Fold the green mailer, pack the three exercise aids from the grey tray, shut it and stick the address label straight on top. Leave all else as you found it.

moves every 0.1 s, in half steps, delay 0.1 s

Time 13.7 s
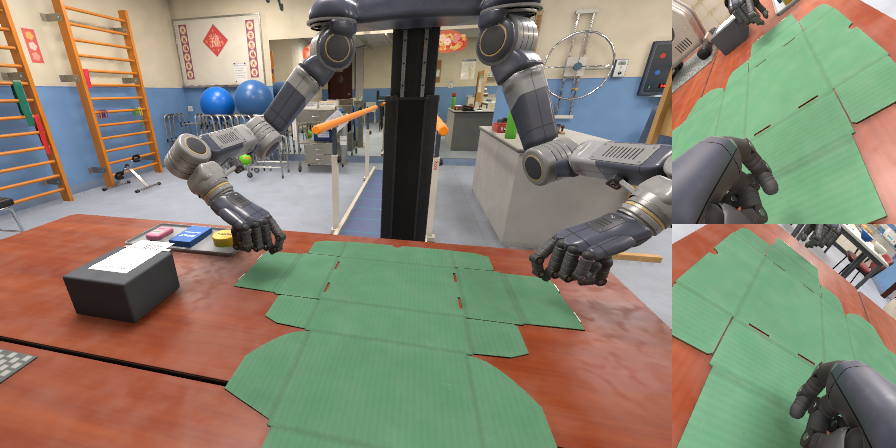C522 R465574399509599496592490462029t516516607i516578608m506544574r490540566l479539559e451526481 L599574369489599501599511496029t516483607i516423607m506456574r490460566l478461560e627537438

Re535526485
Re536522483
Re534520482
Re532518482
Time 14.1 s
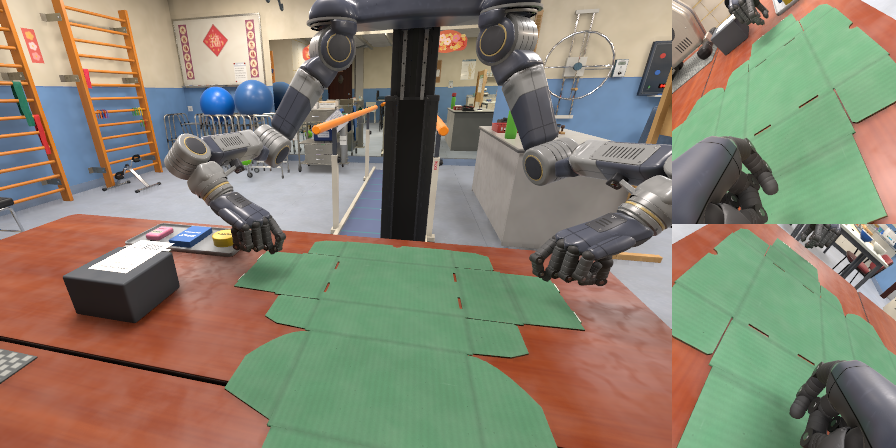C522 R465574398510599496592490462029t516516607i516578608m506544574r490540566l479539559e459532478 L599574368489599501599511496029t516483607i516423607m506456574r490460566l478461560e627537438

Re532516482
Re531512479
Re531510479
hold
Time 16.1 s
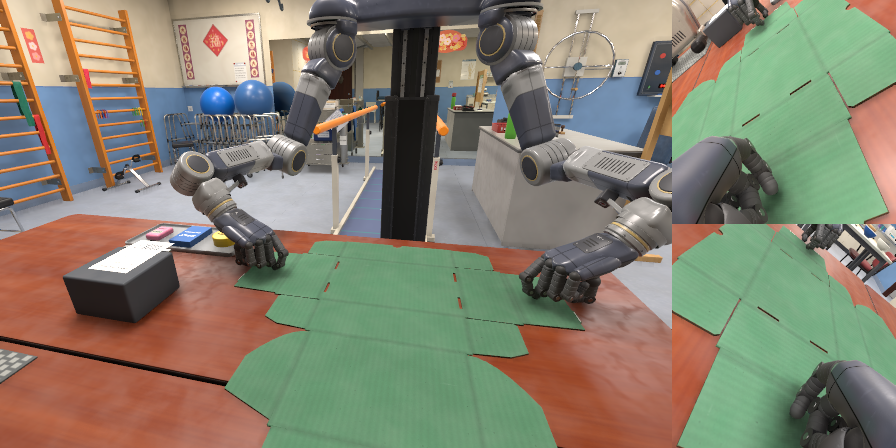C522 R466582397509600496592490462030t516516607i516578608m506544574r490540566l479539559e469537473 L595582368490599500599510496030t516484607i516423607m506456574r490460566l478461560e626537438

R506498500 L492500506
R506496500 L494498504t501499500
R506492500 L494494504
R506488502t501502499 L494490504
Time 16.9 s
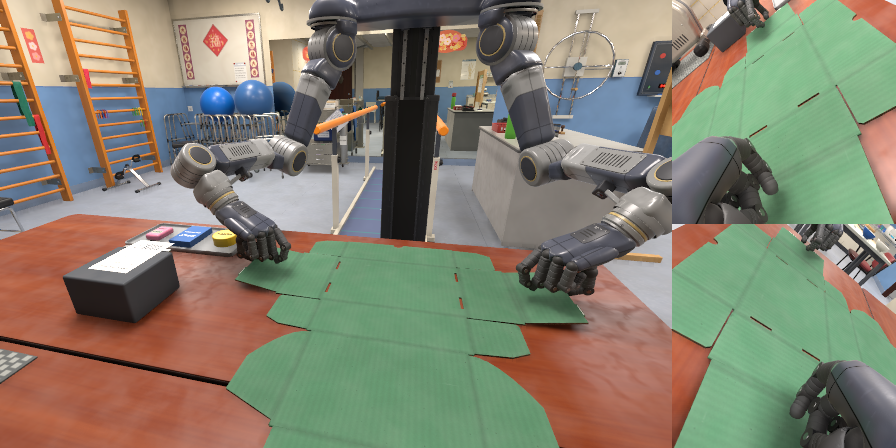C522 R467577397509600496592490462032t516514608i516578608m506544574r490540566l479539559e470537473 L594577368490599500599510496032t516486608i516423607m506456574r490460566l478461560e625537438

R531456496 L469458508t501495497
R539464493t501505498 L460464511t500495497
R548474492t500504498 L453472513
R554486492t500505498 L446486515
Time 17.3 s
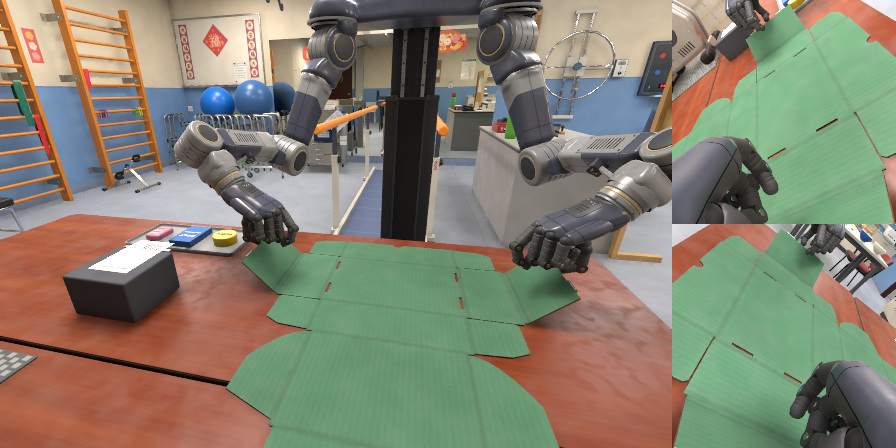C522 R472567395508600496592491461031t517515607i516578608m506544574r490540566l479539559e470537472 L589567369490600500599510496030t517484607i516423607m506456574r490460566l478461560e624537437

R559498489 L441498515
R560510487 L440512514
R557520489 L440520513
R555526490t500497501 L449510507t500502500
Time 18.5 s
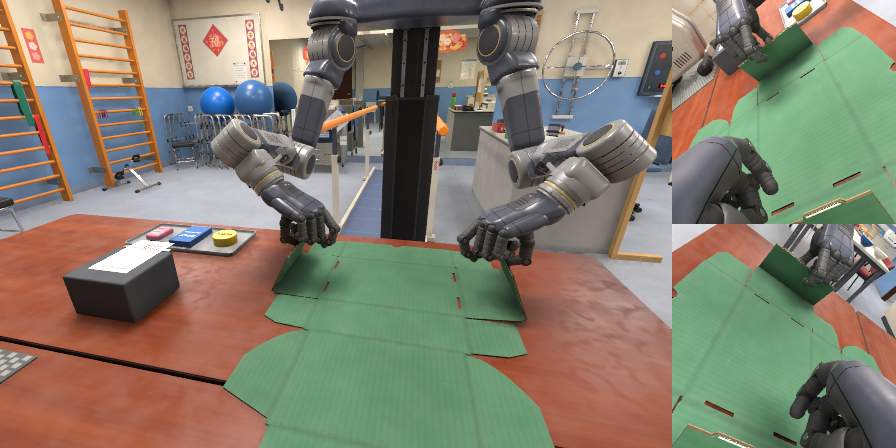C522 R491567391509600497592490462030t516515607i516578608m506544574r490540566l479539559e476539471 L570567374489599501599511496029t516484607i516423607m506456574r490460566l478461560e619540439

R451492512 L550492492
R440494514 L562492488e525490490
R440494514 L564494489
R445484512t501501500 L557484490
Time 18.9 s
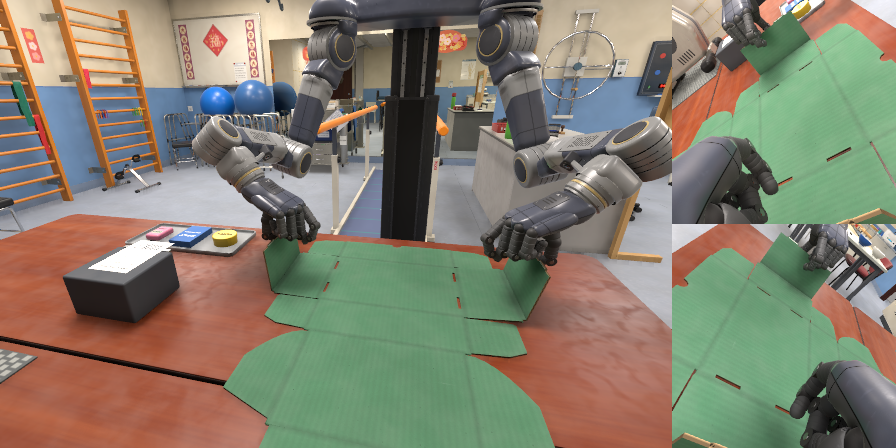C522 R480566394510599496592490462031t516515607i516578608m506544574r490540566l479539559e474538471 L581566371489599501599511496030t516484607i516423607m506456574r490460566l478461560e622539439

R454474511 L546476491
R474482508t500501500 L527482495
R492494504
L502498501
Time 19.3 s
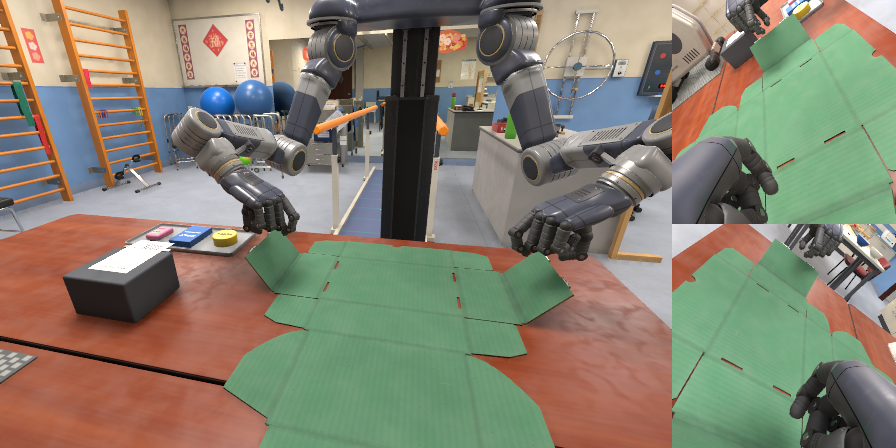C522 R472563395510599496592490462030t516516607i516578608m506544574r490540566l479539559e470536471 L589563369489599501599511496029t516484607i516423607m506456574r490460566l478461560e625537436

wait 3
L499498504
hold
hold
L501500503
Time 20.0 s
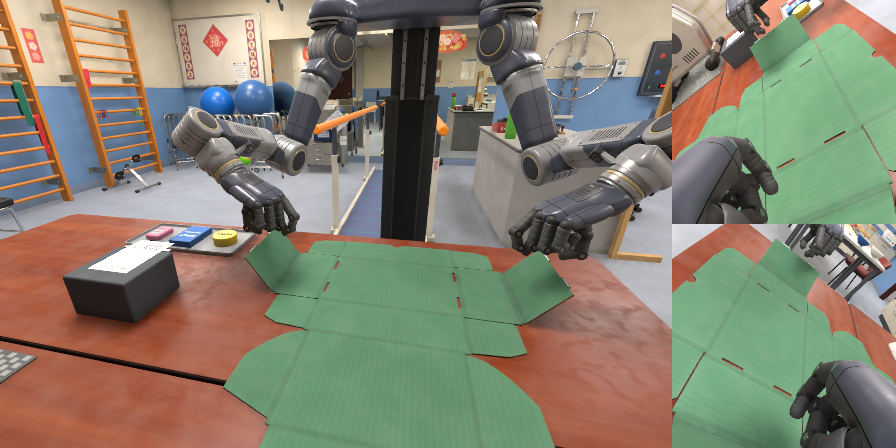C522 R472563395509599496592490462030t516516607i516578608m506544574r490540566l479539559e470536471 L589563369489599501599511496029t516484607i516423607m506456574r490460566l478461560e625537436

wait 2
R507476505498504499500 L492476504t499506508i499492511
R518456509498510499500 L478456503499500497500t499511515i499485518
R537470515500522500500 L447468506500500494500t500520515i500481514
R555494520500532500500 L416492508501500492500t498520508i501482504
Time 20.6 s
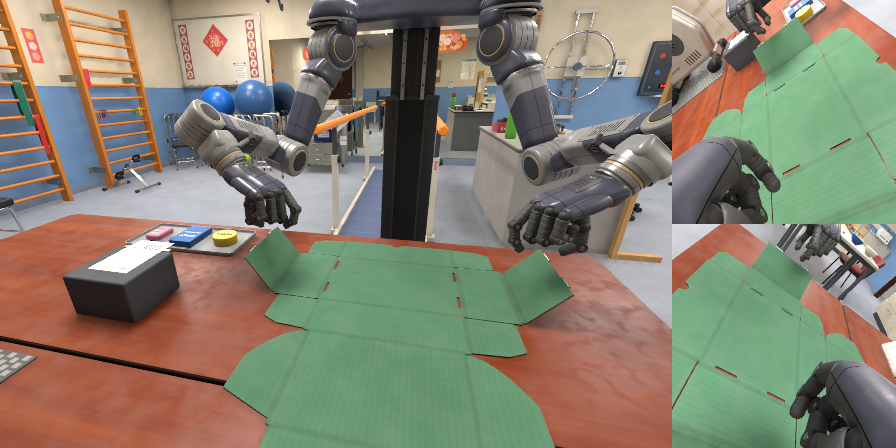C522 R474558396510599495590489459030t516516607i516578608m506544574r490540566l479539559e471537471 L587558370490600500599510496041t516490616i515413620m506456574r490460566l478461560e625536435

R560506522500536500500 L404504508501500492500t500515501
R561506524500536500500 L403504510499500491500i500495499
R563506525500536500500 L403504510499500491500t501503499
R564506523500536500500 L404504508498500493500
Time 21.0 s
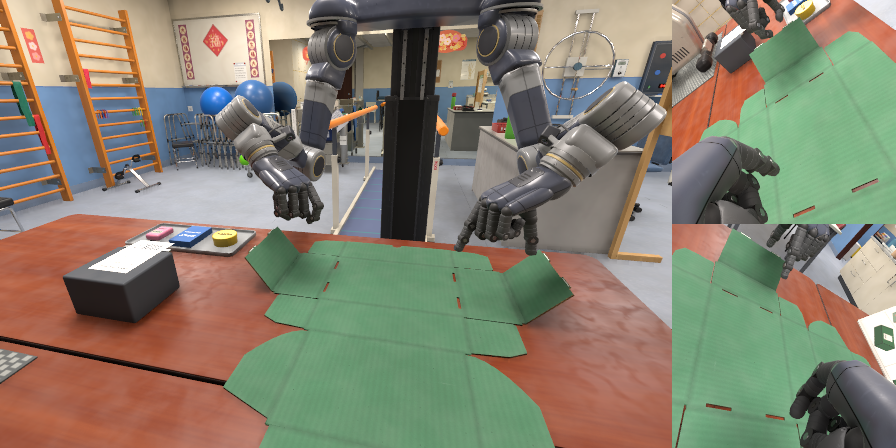C522 R487558400508599493576490436030t516516607i516578608m506544574r490540566l479539559e484544481 L567558372497600501600503495070t515511623i516395624m506456574r490460566l478461560e619536432

R562506522500536500500 L404506508498500493500
R561506524500536500500 L408512507498500493500e472486471
R563506525500534500500 L429540509499500496500
R562504522500534500500 L457566506499500497500
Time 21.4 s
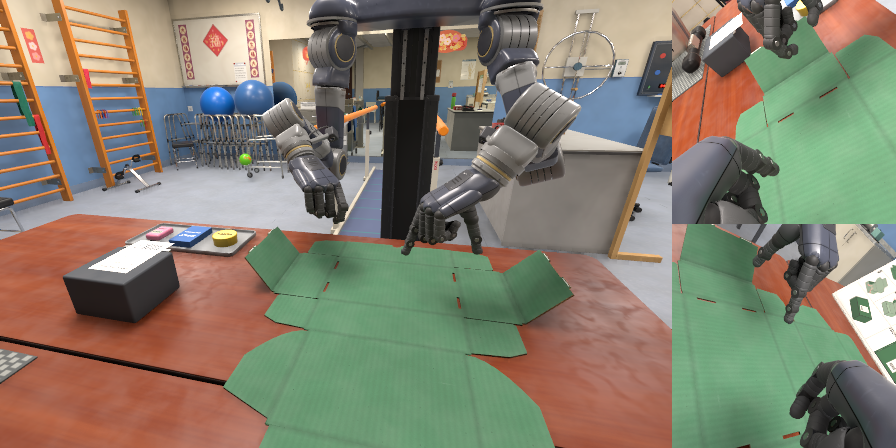C522 R501559405506599492555490417030t516516607i516578608m506544574r490540566l479539559e500547494 L546559373504600500600496495071t515512623i515395624m506456574r490460566l478461560e612534426

R562504522500536500500 L482570504
R564506523498536499500 L495562502
R563506525497536501500e546480561 L501550503
R561506524499536502500e538480554 L502538501
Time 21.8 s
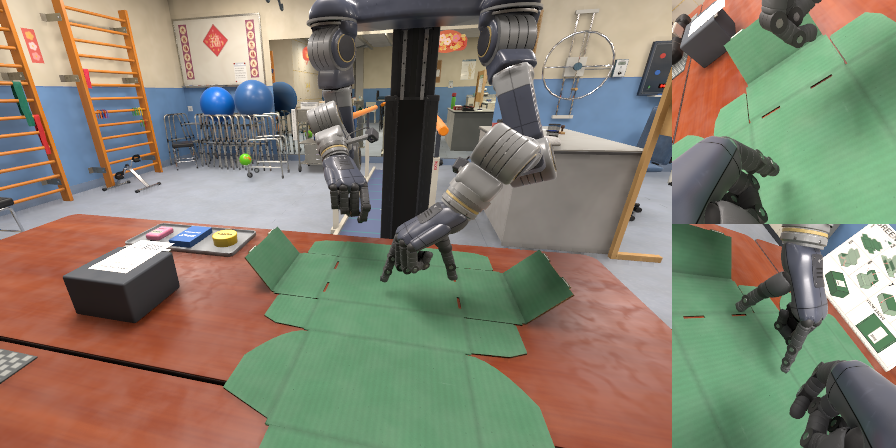C522 R515561409504599490531490405030t516516607i516578608m506544574r490540566l479539559e512545508 L539574374505600500600495495071t515512623i515395624m506456574r490460566l478461560e609535428

R560510523500538500500e532478548 L502534501
R560518523500536500500e533474546 L501534503
R546546525500526500500 L501536503
R529574527500518500500
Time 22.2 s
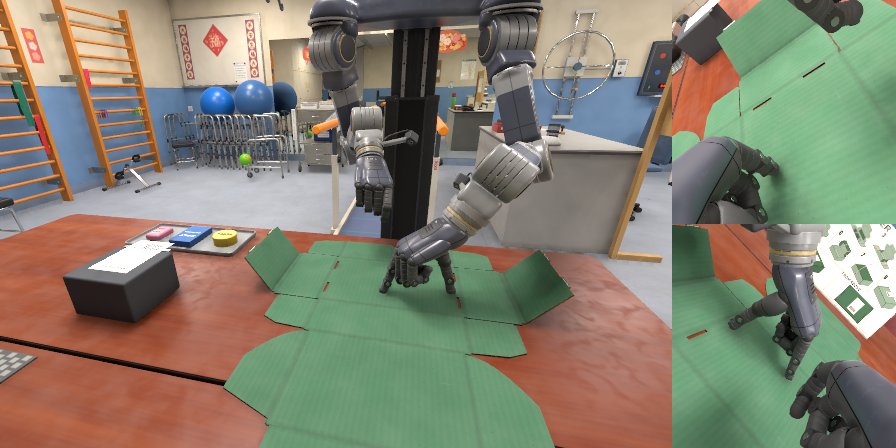C522 R529563415500599490504490401030t516516607i516578608m506544574r490540566l479539559e521539519 L540579374501600499600498495072t515512623i516394624m506456574r490460566l478461560e609536430

R515580524
R504568518 Lt499500500
R499540510 L501532503502498488500t499499500i499500500
hold
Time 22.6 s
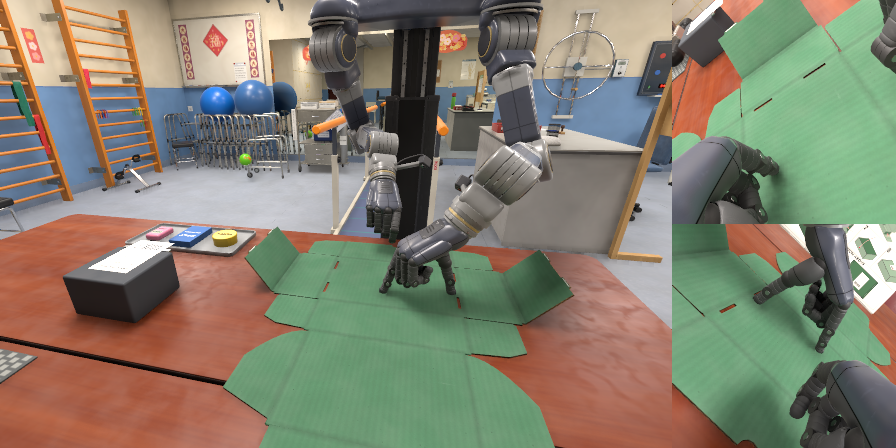C522 R534579421500599489496489401030t516516607i516578608m506544574r490540566l479539559e526533529 L540579374500600499600500495073t516513623i516394624m506456574r490460566l478461560e609537430

hold
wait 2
Li498501500
R494502494 Lt499498500
R494504492 Lt499497500i498502500
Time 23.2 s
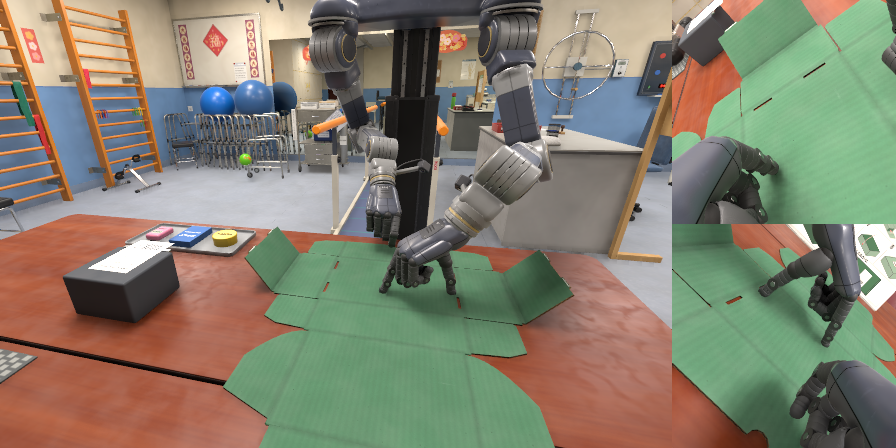C522 R534580421500599489496489401030t516516607i516578608m506544574r490540566l479539559e526532530 L540579374501600499600499495073t515512622i516393623m506456574r490460566l478461560e609537430

Lt500495501
hold
R497500497 Li498503501
Lt500494502i498504502
hold
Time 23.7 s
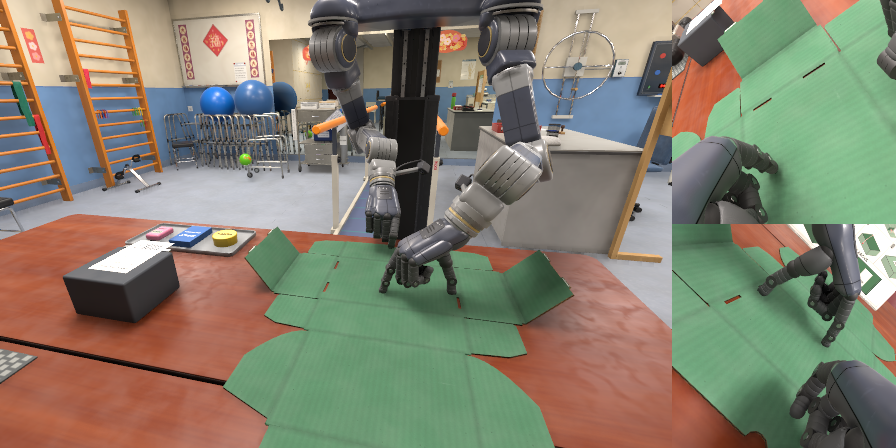C522 R534581420499599489496489401030t516516607i516578608m506544574r490540566l479539559e526533529 L540579374501600499600499495073t515512622i515393623m506456574r490460566l478461560e609537430

Lt500495501
L499532502t500495501i499504501
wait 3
Li499503501
hold
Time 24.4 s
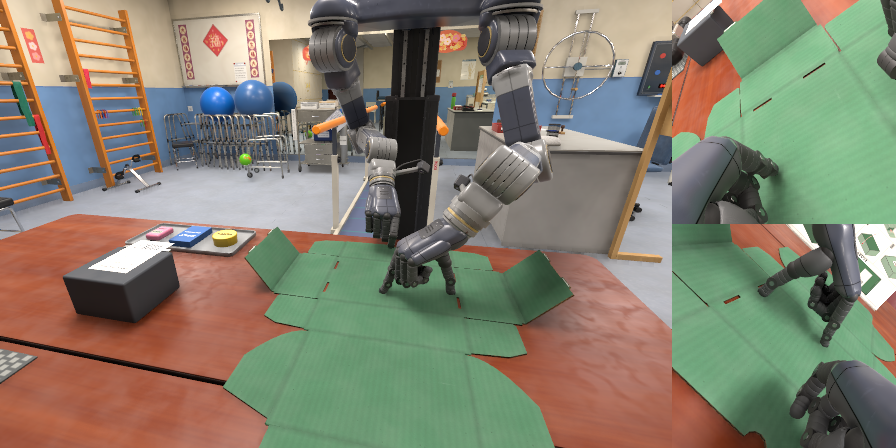C522 R534581420499599489496489401030t516516607i516578608m506544574r490540566l479539559e526533529 L539579374501600499600499495072t515512622i515394624m506456574r490460566l478461560e609537430

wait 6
Li500504501
hold
hold
hold
L501532503
hold
hold
hold
hold
R493510489
R490518481
R489514473500502500500
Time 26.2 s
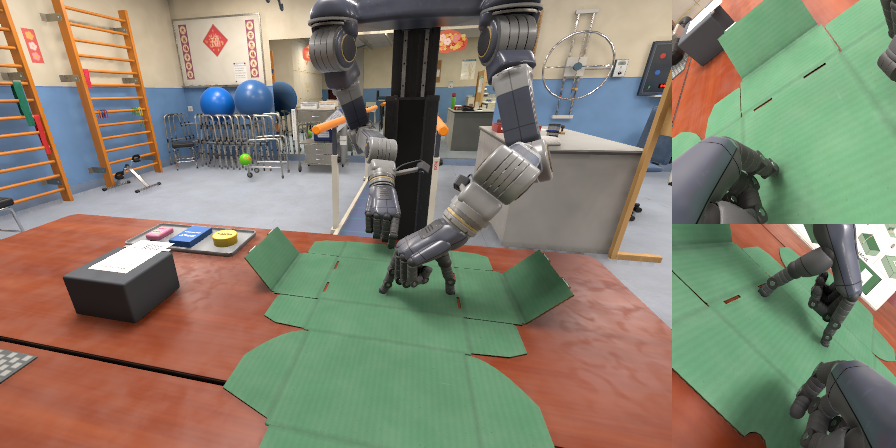C522 R533581420499599489496489401030t516516607i516578608m506544574r490540566l479539559e525533528 L539579374501600499600499495072t515512622i515395624m506456574r490460566l478461560e609537430

R491504467
R494502476 L502532505t499496501
R495502483t500502499 Lt500496501i500502501
R498498489 L504532508503500491500t502496501
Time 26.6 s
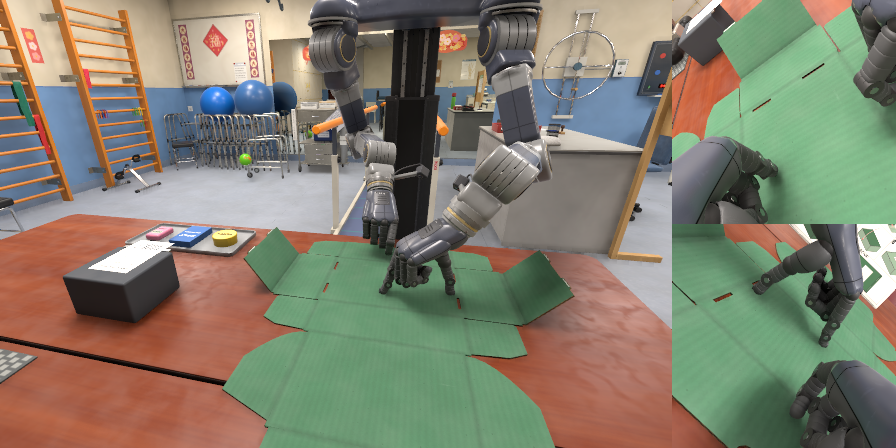C522 R532582416499600490495490401032t516513608i516578608m506544574r490540566l479539559e524537523 L539579374501600498600499496071t513512622i513395624m506456574r490460566l478461560e609537430

R498494489t499504499 L503532510i503502501
R497490490t499505498 L503532510t503497501i503503501
R497486490 Lt504497501
R496484488t499506497 Lt505497501i504502501
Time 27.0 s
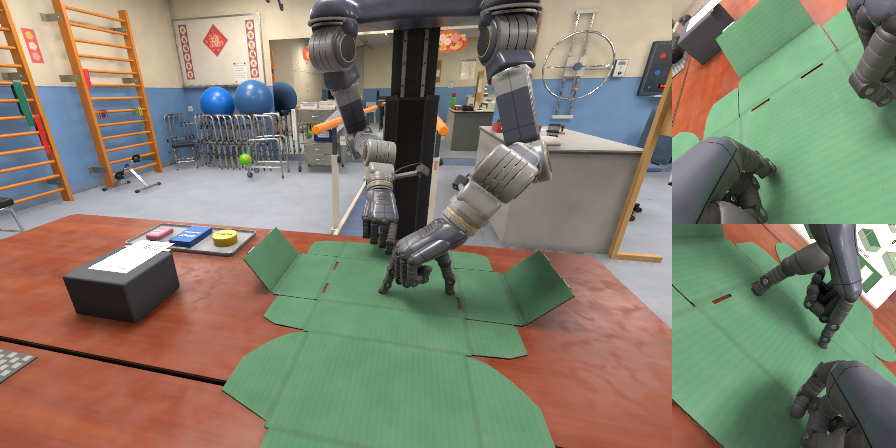C522 R532582415499600490495490401033t516513609i516578608m506544574r490540566l479539559e523537523 L539579374502600498600498496071t512511622i513394623m506456574r490460566l478461560e609537431

R497480486t499507497
R495466477t499507496 Lt506497501i505501501
R492452468t499508495
R490448456 Lt507498501i506501501
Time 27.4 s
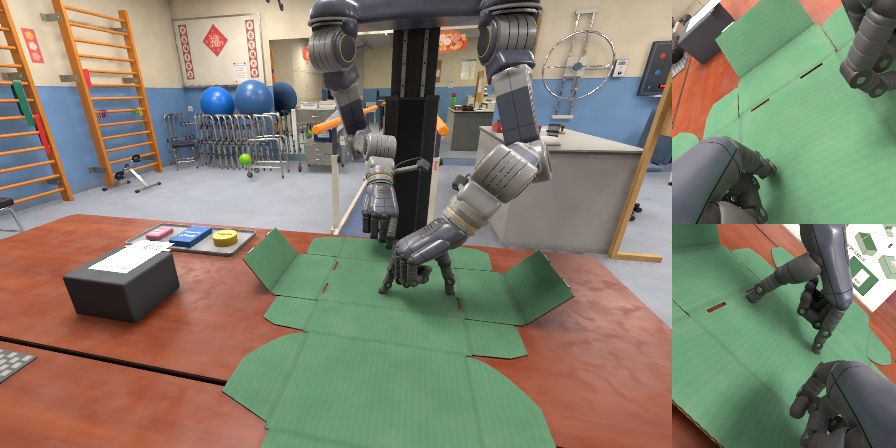C522 R532577414499600490495490401033t516513609i516578608m506544574r490540566l479539559e522538521 L539579374502600498600498496070t513511623i513394623m506456574r490460566l478461560e609537431

R491458459t500498501
R486466457496500501500t500495502 Li506501500
R480474455489500500500 Lt506498500
R474484455487500500500
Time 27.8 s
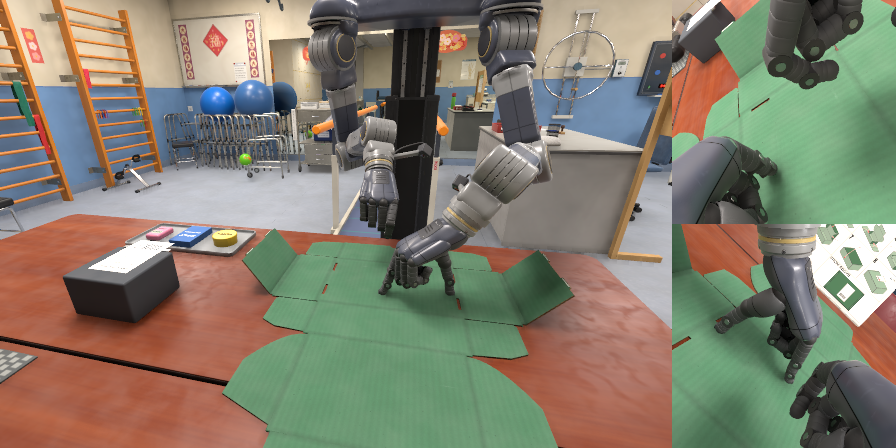C522 R529567404499599488495488401028t516518606i516578608m506544574r490540566l479539559e514544509 L539579373502600498600498496071t515511623i514393623m506456574r490460566l478461560e609537431

R467494454487498500500 Li506500500
R465506456485500499500 Lt508498501
R467516456485500499500
R471522458485500501500 Lt507497501
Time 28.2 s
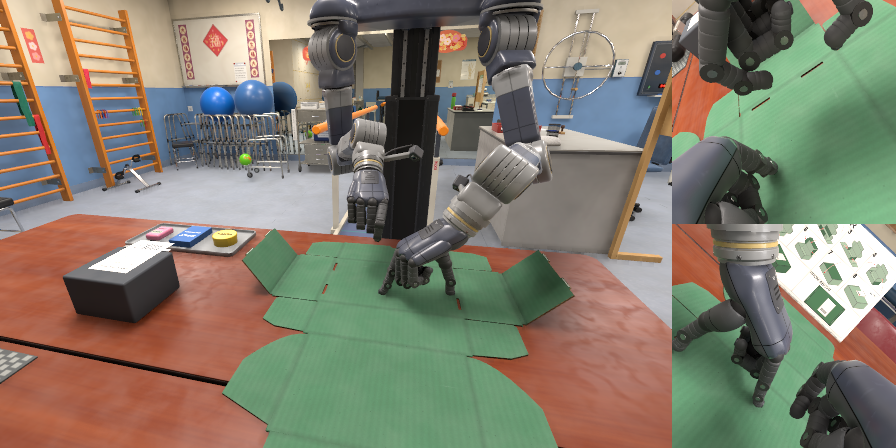C522 R522566394499598478495478403030t516516607i516578608m506544574r490540566l479539559e508546503 L539579373502600498600498497071t515511622i515393623m506456574r490460566l478461560e609537431

R476524462485500501500 Lt505497501
R487516476 Li506499500
R496506492
hold
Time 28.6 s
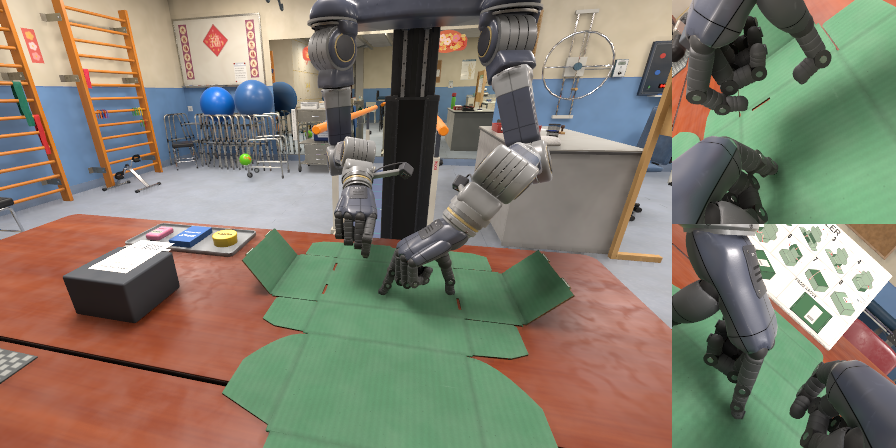C522 R517570386498595470495470405030t516516607i516578608m506544574r490540566l479539559e507546501 L539579373502600498600498497072t517511623i515393623m506456574r490460566l478461560e609537431

Lt503497500
hold
Lt504498500i506499499
R501500503 Lt504497501
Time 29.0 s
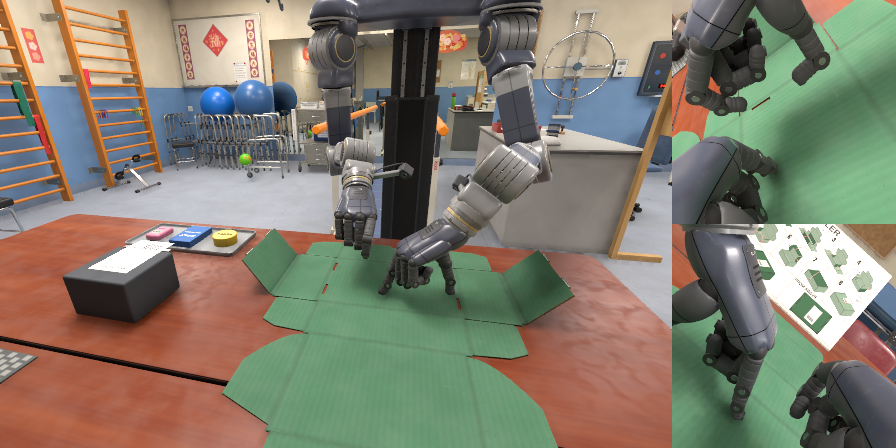C522 R517570386498595469495469405030t516516607i516578608m506544574r490540566l479539559e507546501 L540579373502600498600498497071t517511622i515392623m506456574r490460566l478461560e609537431

Lt505497501
R501500503 Lt503497501
hold
Lt502496501
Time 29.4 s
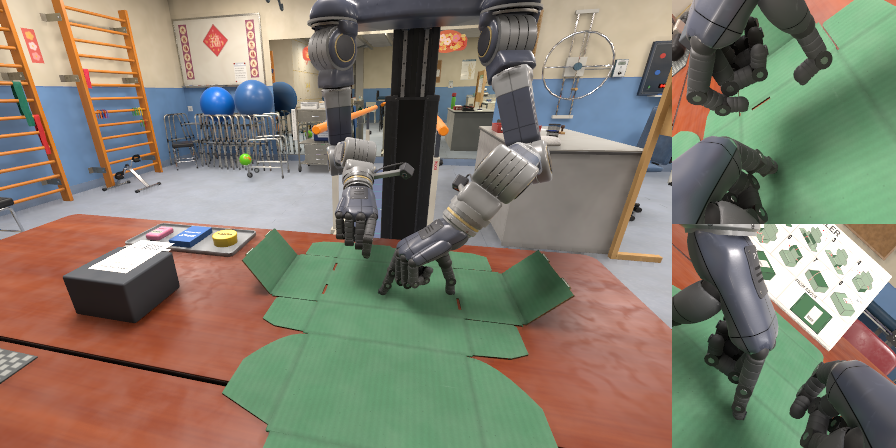C522 R518570386498595469495469405030t516516607i516578608m506544574r490540566l479539559e508546502 L540579373502600498600498497072t517511622i515392623m506456574r490460566l478461560e609537431

hold
hold
Lt502497501
hold
hold
Li506498499
hold
Lt502497500
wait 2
Lt502497501
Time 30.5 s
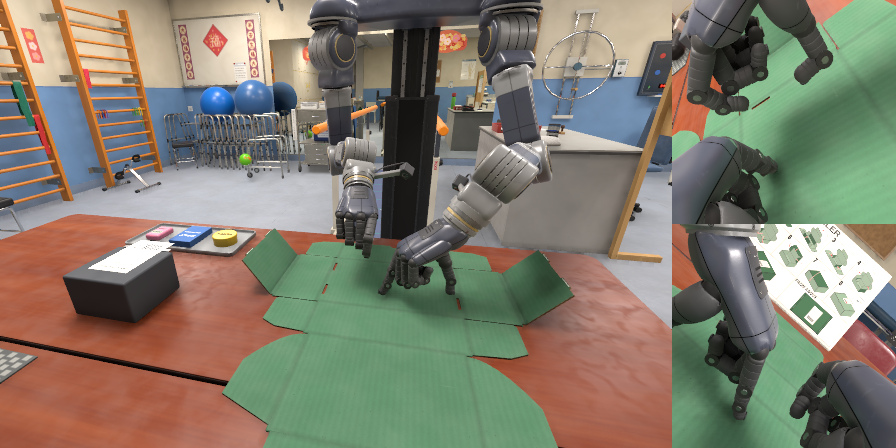C522 R518570386498595469495469405030t516516607i516578608m506544574r490540566l479539559e508546502 L540579373502600498600498497071t516511622i515392623m506456574r490460566l478461560e609537431

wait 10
Li505499500
hold
hold
R508502520504500499500
R519504543509500499500e547488536
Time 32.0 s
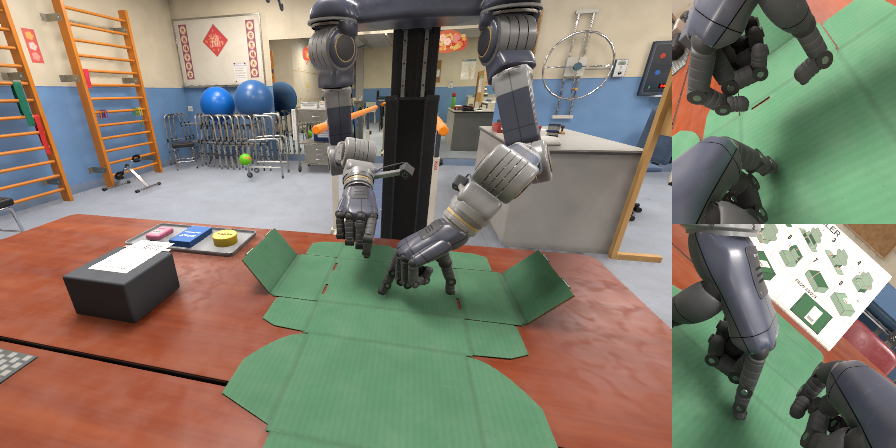C522 R518570386498595469495469405030t516516607i516578608m506544574r490540566l479539559e508546502 L540579373502600498600498497072t516511622i515392623m506456574r490460566l478461560e609537431

R528506559513498500500e560482547
R533506569515498499500e556478552
R533508573515500499500
R533510573517500500500
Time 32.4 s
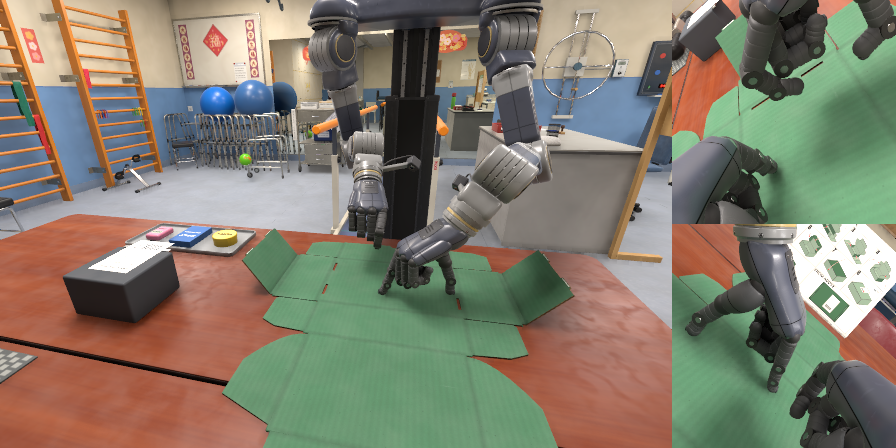C522 R525571401499598479496479402030t516516607i516578608m506544574r490540566l479539559e519542511 L540579373502600498600498497072t516511622i515392623m506456574r490460566l478461560e609537431

R531518573515498499500 Li506500500
R527528567513498500500e506474553
R518538551e495480545
R508540532
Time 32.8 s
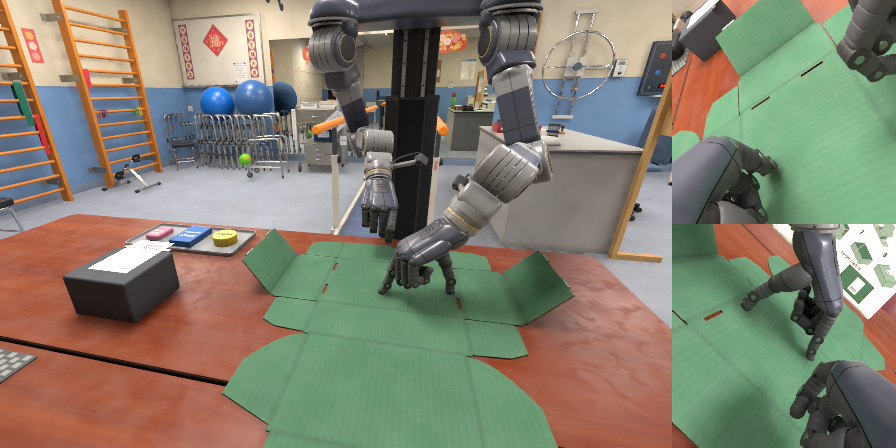C522 R532576417499599489497489401030t516516607i516578608m506544574r490540566l479539559e526536524 L540579373502600498600498497071t516511622i515392623m506456574r490460566l478461560e609537431

R502526518
hold
R498502499
hold
hold
